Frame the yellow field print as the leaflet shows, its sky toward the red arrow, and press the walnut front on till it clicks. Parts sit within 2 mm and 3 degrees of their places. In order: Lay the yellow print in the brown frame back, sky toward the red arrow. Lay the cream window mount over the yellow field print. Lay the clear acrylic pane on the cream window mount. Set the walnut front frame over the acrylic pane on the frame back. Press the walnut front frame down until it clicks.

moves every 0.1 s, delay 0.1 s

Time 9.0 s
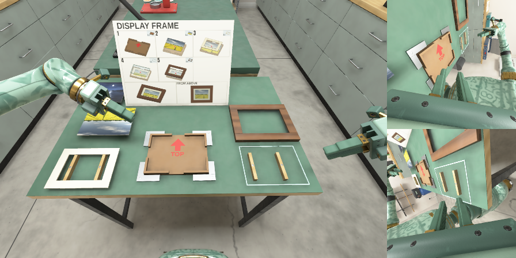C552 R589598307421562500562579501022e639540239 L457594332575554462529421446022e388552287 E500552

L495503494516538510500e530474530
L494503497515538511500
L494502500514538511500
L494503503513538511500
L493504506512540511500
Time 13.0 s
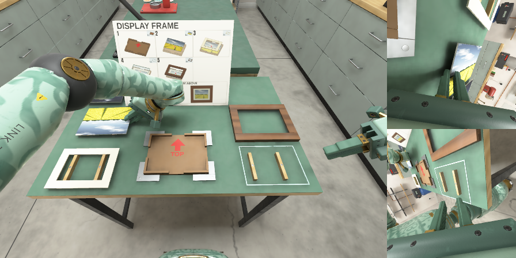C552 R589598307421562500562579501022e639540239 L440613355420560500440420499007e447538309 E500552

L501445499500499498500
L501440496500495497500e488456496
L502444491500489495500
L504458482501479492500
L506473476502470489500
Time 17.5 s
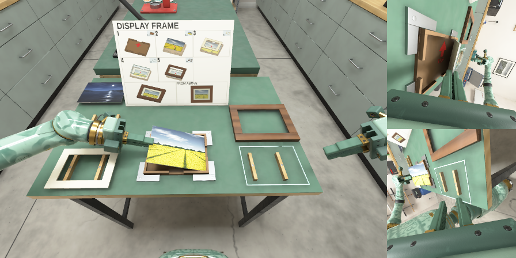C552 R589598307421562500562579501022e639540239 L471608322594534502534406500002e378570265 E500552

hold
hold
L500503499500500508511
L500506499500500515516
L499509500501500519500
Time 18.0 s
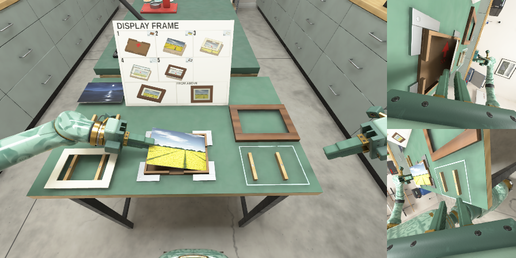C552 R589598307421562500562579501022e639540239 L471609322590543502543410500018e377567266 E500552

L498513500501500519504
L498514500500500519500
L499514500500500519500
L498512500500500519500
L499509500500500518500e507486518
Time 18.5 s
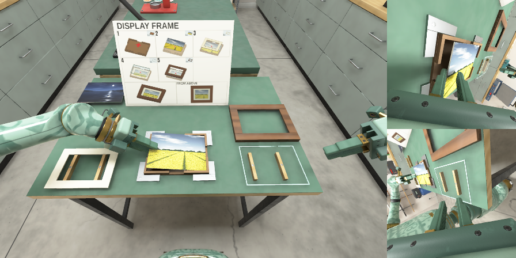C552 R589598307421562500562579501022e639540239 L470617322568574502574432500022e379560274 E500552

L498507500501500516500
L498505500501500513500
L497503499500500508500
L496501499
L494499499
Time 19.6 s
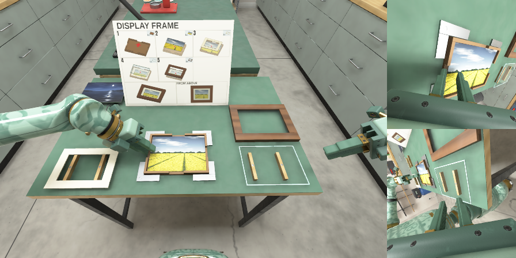C552 R589598307421562500562579501022e639540239 L467619322555583503583445499022e381556278 E500552

L477482497500500498500
L461480494500500495500
L449484492500500493500
L443488490500500493500
L441491490499500493500
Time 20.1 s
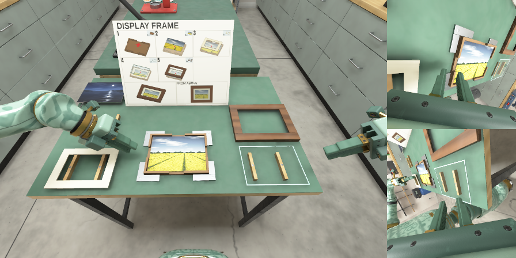C552 R589598307421562500562579501022e639540239 L445610319562578503578438499022e369549261 E500552

L441494491499500493500
L441497491500500492500
L440499490500501492500
L440501490500501493500
L441504491499500493500
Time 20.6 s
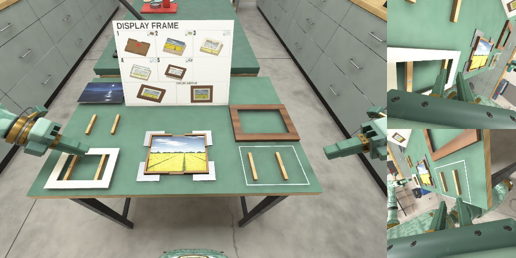C552 R589598307421562500562579501022e639540239 L416609315572570503570428499022e364544246 E500552

L444507491499500493500
L455510492500500494500
L468513494500500496500
L484509497
L496504499
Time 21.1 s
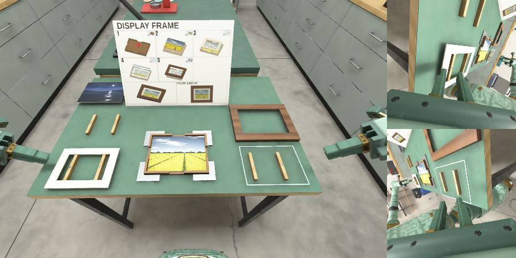C552 R589598307421562500562579501022e639540239 L392613311579562503562421500022e364546246 E500552

hold
hold
L504506498
L508512497499500500500
L510514495
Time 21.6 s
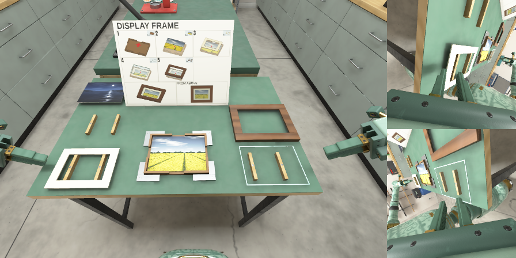C552 R589598307421562500562579501022e639540239 L394616310578562502562422500022e364547247 E500552

L510513495
L512508497
L515503499
L510500500
L504500500
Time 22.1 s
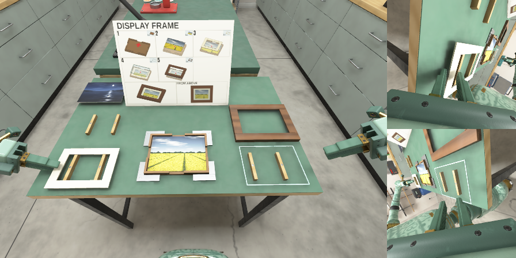C552 R589598307421562500562579501022e639540239 L400620309578562502562422500022e364548246 E500552

hold
hold
L501500499500500500478
hold
hold
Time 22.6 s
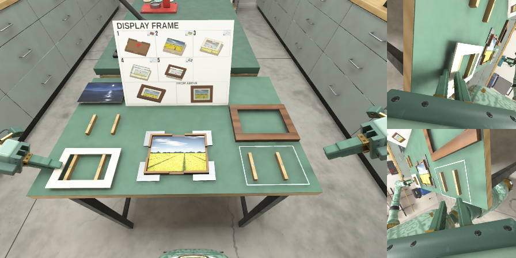C552 R589598307421562500562579501022e639540239 L400620309579561502561421500010e364548246 E500552

L499501500
hold
hold
L499487500500500501500
L500471500501500499500
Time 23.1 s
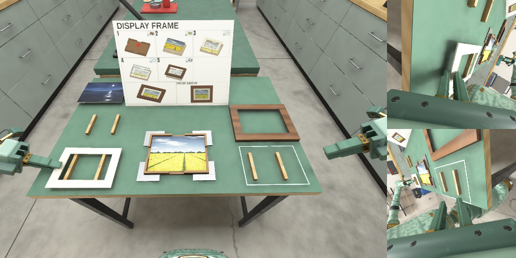C552 R589598307421562500562579501022e639540239 L400617309580560502560420500008e364547246 E500552

L501454500501500497500
L505446501502500495500
L521453503503501492500
L541468506504501490500
L554484509503501491500
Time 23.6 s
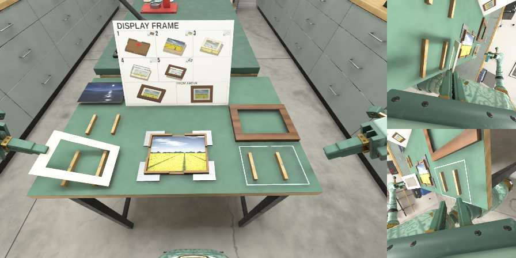C552 R589598307421562500562579501022e639540239 L412594311588548504548412496002e363541241 E500552

L559497509501500494500
L561501509e503507517
L562500509
L562499509501500499500
L561501508
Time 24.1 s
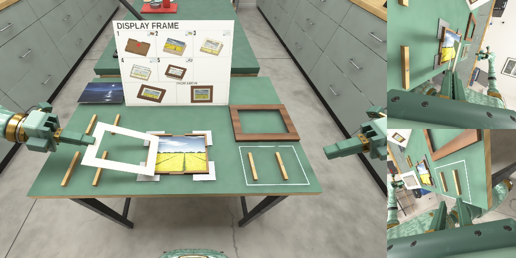C552 R589598307421562500562579501022e639540239 L442595315589545504545411495002e365546251 E500552

L560502509
L558503509
L549506507
L536508505
L519505502
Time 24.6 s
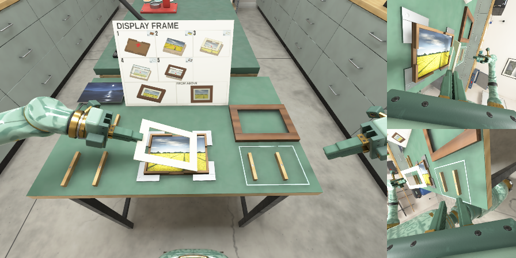C552 R589598307421562500562579501022e639540239 L470598319590544504544410495002e372554266 E500552

hold
hold
hold
L500505504500499499500
L501509507501499498500e503504504
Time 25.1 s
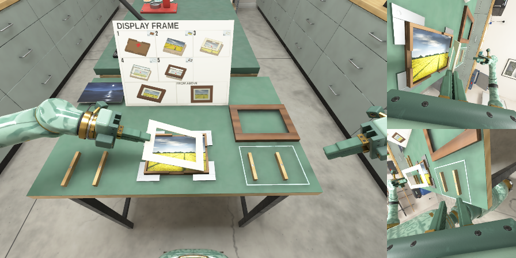C552 R589598307421562500562579501022e639540239 L471599321590543505543410495002e373555267 E500552

L501510505501499497500
L500509502
L500507498500500498500
L500504497499500498500
L500505499496500498500
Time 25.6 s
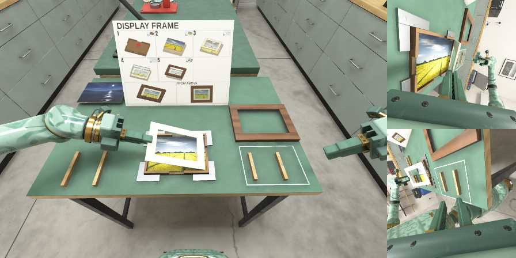C552 R589598307421562500562579501022e639540239 L471603321592540505540408496002e374558267 E500552

L500508502494500498500
L500509503496500496500
L500509502499500495500
L500505501
L500502500
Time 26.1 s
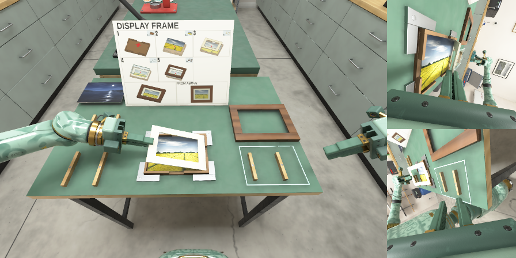C552 R589598307421562500562579501022e639540239 L471607322594534503534406500002e376562268 E500552

hold
hold
L500503500499501507511
L500507499499501514516
L499511499500501518500
L498513500500500519504
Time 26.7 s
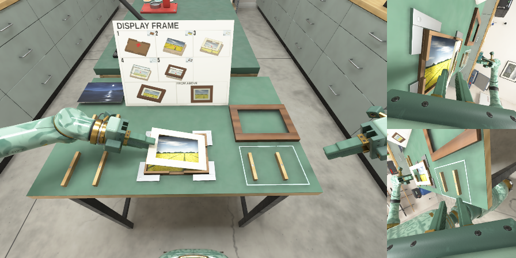C552 R589598307421562500562579501022e639540239 L471611322585552502552415500022e376558271 E500552

L498514500500500519500
L499514500500500519500
L499513500500500519500
L498512500500500518500
L498509500501500516500
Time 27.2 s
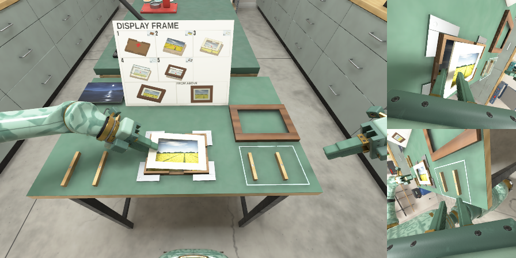C552 R589598307421562500562579501022e639540239 L470618322564577502577436500022e380549280 E500552

L498506499500500514500e510484515
L497503499500500508500
L496501500500500503500
L494500500
L493499500
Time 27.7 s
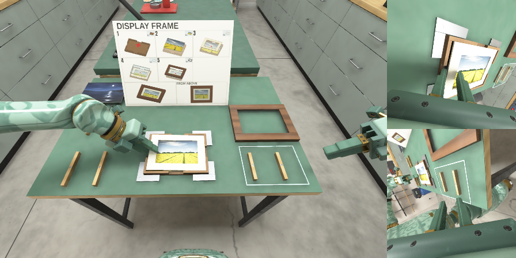C552 R589598307421562500562579501022e639540239 L468619322556583502583444500022e383545283 E500552

hold
L499499500
hold
hold
R500514499 L493489499
R500528499 L484477498
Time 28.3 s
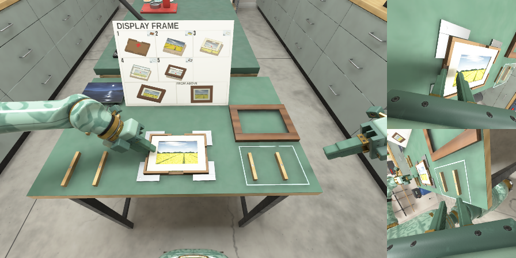C552 R589601307421562500562579501022e639541240 L466617322556583503583444500022e381544282 E500552

R500534499 L471470496500501501500
R500532499 L459469495500501502540
R500520499 L453470495500500502540
L450473494499500503540
L448476493499500503540
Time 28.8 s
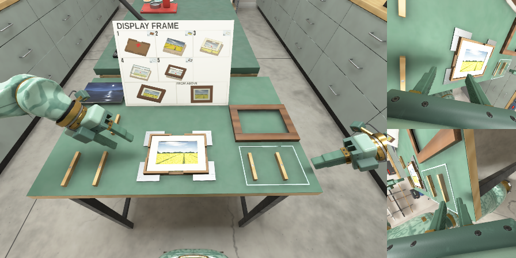C552 R589613307421561500561579501022e638544244 L445602320553585503585447500080e370537265 E500552

L449478494500500503530
L456483495
L467488496499501502500
L482494498
hold
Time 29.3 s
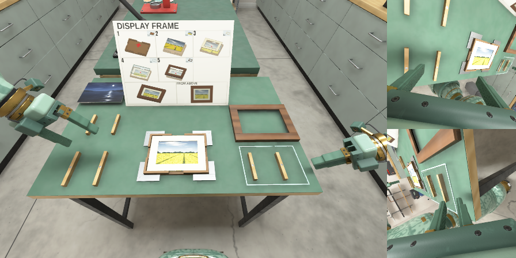C552 R589613307421562500562579501022e638544244 L425594318550587503587450499110e365536252 E500552

hold
hold
R494505503
R489510506500499500500
R486512507
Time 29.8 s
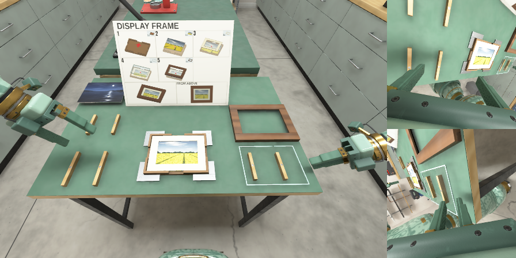C552 R586616309421562500562579501022e638545247 L425594318550587502587450500110e365536252 E500552

R486511507
R485507504e497501511 L500499499
R485503501
R490500500
R496500499
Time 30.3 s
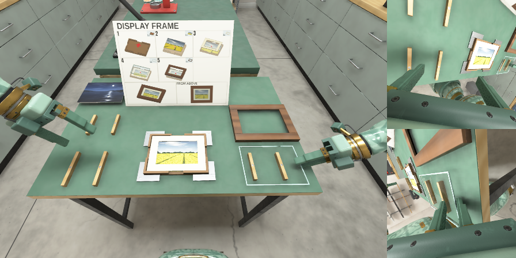C552 R579619311421562500562579501022e636546251 L425594318550587502587450499110e365536252 E500552

R499499499500500501500
hold
hold
R500500500500500500478
hold
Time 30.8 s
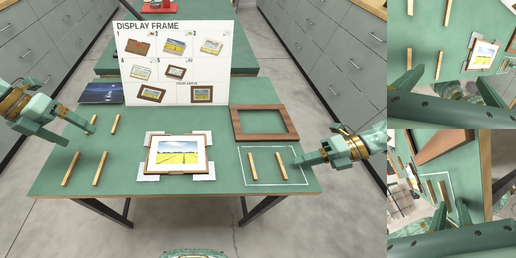C552 R579619311421561500561579501011e636546251 L425594318550587502587450500110e365536252 E500552

hold
hold
hold
hold
R500488500500500499500
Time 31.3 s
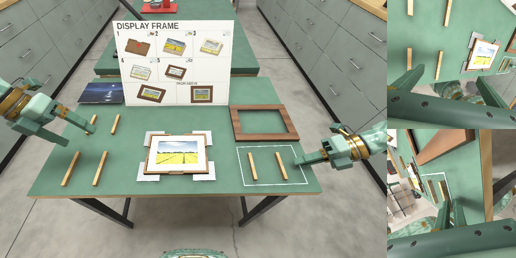C552 R579618311420559500559580501009e636546252 L425594318550587502587450500110e365536252 E500552

R500473500499500500500
R500459500499500502500
R497450501498500505500
R484452503497501508500
R469462506497501509500
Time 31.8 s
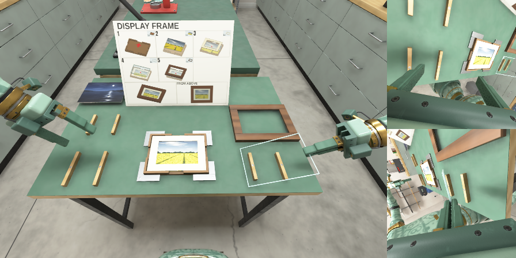C552 R574596311414551498551586498002e638542247 L425594318550587502587450500110e365536252 E500552

R455480508498500509500
R448496510498500507500
R445502510499501504500e490506530
R445501510500501502500
R445499510
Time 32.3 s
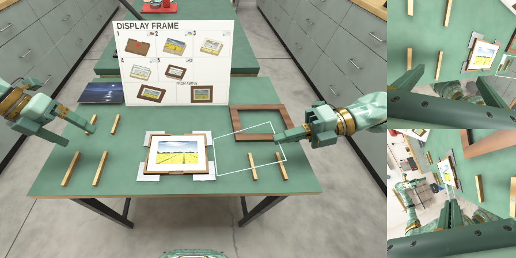C552 R549593316410544497544590496002e634545259 L425594318549587502587451500110e365536252 E500552

R444499510
R444500510
R444501510
R445502510e472503538
R447503510
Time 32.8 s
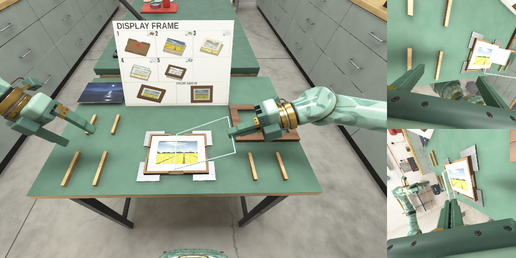C552 R519594321410543497544590496002e622548279 L425594318549587502587451500110e365536252 E500552

R457506509
R468507506
R484505503
R495502500
hold
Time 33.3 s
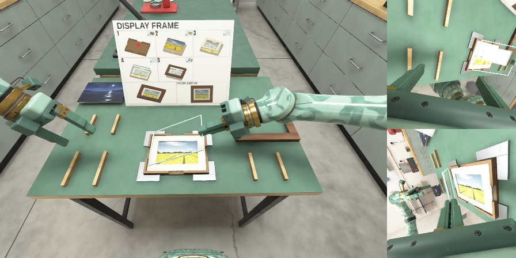C552 R505596324410543497544590496002e612550289 L425594318550587502587450500110e365536252 E500552

hold
R501504495500500502500
R501509492499500504500
R501510493
R500509497500500503500
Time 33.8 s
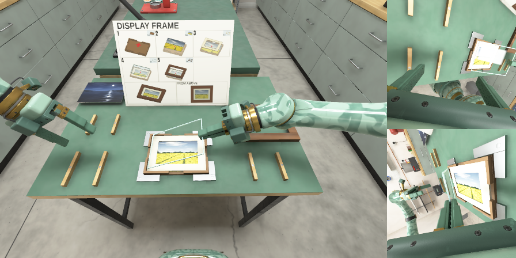C552 R505600322408540497540591495002e613554287 L425594318550587502587450500110e365536252 E500552

R499506501
R499504503501500502500
R500504500503500502500
R501506497506500502500
R501507496505501503500
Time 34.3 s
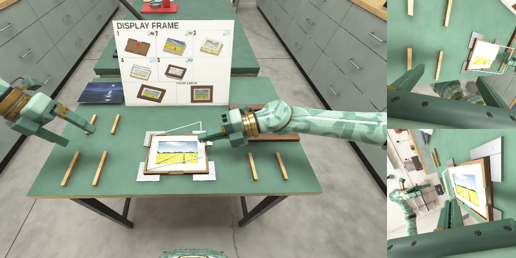C552 R505603322407537499537593500002e613559285 L425594318550587502587450500110e365536252 E500552

R500508497501500505500
R499506498500500504500
hold
hold
R499502499500500492511
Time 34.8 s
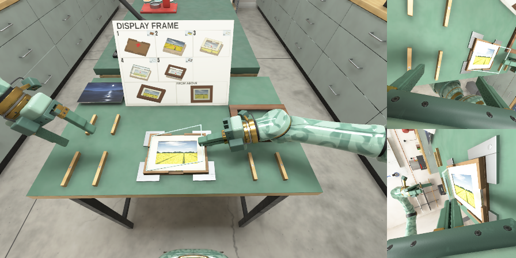C552 R505605322405532499532595501002e613564283 L425594318550587502587450500110e365536252 E500552

R500505499499499485516
R500509499499499481500
R501512500500500481504
R501513500500500481500
R501514500500499481500
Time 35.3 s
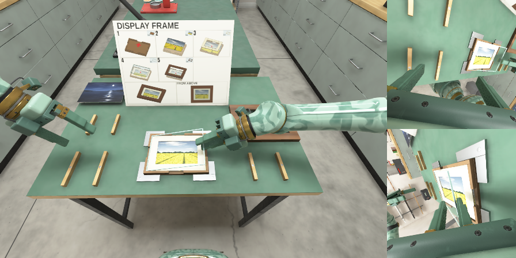C552 R505611321420560498560580500022e607544294 L425594318550587502587450500110e365536252 E500552

R501514501500500481500
R501513501500500482500
R502509500501500483500
R502505500501500486500
R503502500500500492500
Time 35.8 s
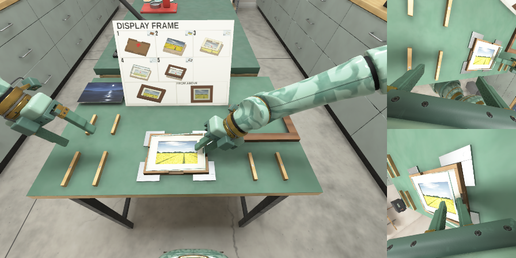C552 R506617322442581499581558500022e588524303 L425594318550587502587450500110e365536252 E500552

R504501500
R506500499
R506499499
R504499499
hold
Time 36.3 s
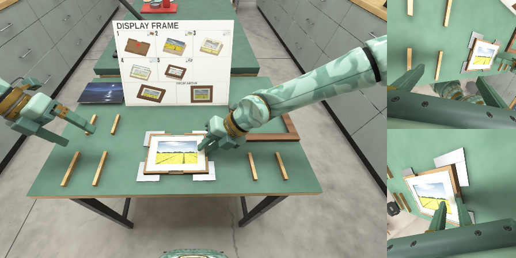C552 R509617321444583498583556499022e589523302 L425594318550587502587450500110e365536252 E500552

hold
hold
R509491503500500498500
R520483507500500496500
R535482512500500493500
R547486516500500491522e529493485
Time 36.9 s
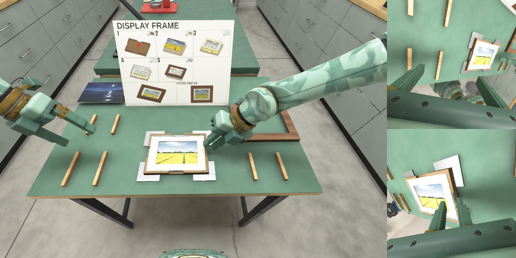C552 R517612325448586499586552499022e594518299 L425594318550587502587450500110e365536252 E500552

R553490520500499489500e532503484 Le500496501
R556493522499499488500e529508484
R556495521499500488500e524510486
R556499520499500487500e519511489
R556499522500500487500e515511491
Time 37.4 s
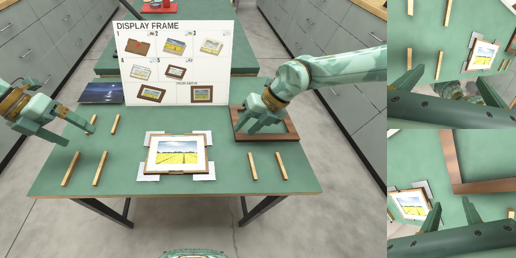C552 R546608336467594498594533500044e608522291 L425594318550587502587450499110e365535253 E500552

R556501522500500487500e512512493
R557502522500500487500e509512495
R557504521500500487500e504510499
R556505521500500487500
R553507521500500488500e497508504
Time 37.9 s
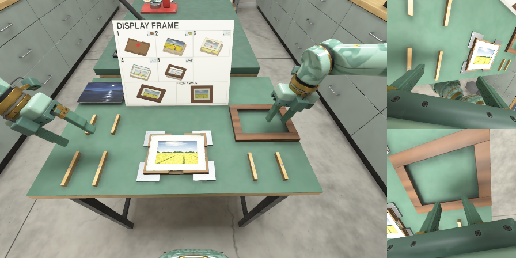C552 R576609347489599498599511500044e612527289 L425594318550587502587450500110e365535252 E500552

R543510517500500490500e496511505
R531513511500500492500
R516508506
hold
R500500500
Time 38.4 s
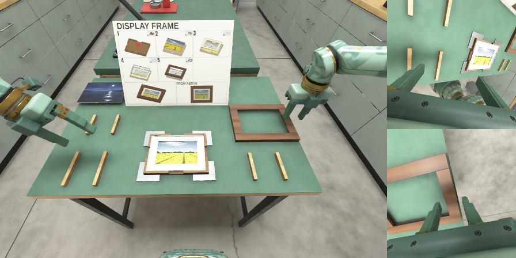C552 R590614353499600497600501500044e611531291 L425594318550587502587450500110e365535252 E500552

hold
R500502500
R499509503502500500500
R497517506503500500500
R498518504
